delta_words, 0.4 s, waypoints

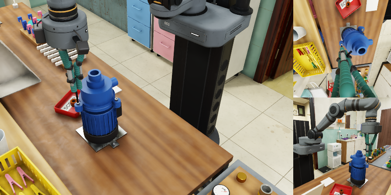R -185 506 652, -1 100 -1, 23 1 97, 4. Base. Camera 732, 1 64 77, 100 -1 0

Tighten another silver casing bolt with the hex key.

R down 7 cw 7 close 4 B500500500
